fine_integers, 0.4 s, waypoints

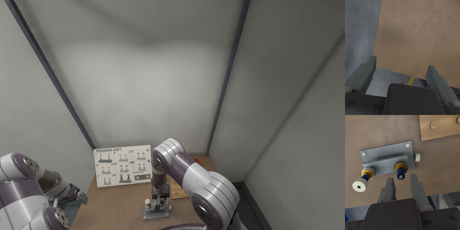R 327 -21 158, 0 -1 -100, -13 -99 1, 30. L 380 429 238, 0 0 -100, 0 -100 0, 94. Base. Camera 29 -18 962, 81 -19 -56, -23 -97 0
32674,-2143,15785,31294,-1975,8,3007,38009,42866,23752,31401,-3,-31,9400,0,0,0

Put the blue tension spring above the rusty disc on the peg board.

32784,-1969,12151,31297,-1972,0,3007,38024,42891,23733,31394,0,-39,9400,-7,7,0
